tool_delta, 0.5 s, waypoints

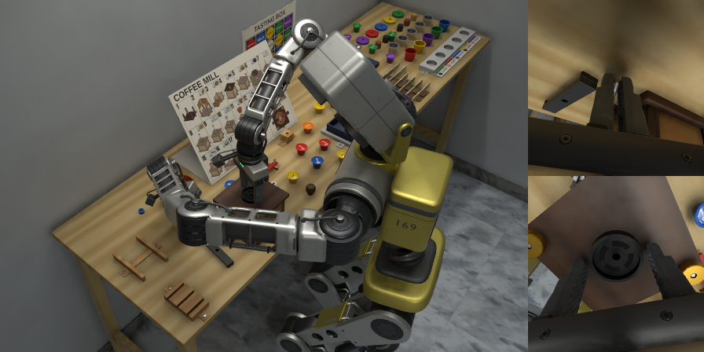R -35 1018 983, 0 100 0, -50 0 86, 64. L -175 1115 940, 43 89 -14, 31 0 95, 6. Base. Camera 1140, 0 70 71, 100 0 0

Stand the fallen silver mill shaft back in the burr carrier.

R449487382502564493464 L477481439500499500494 B500500500
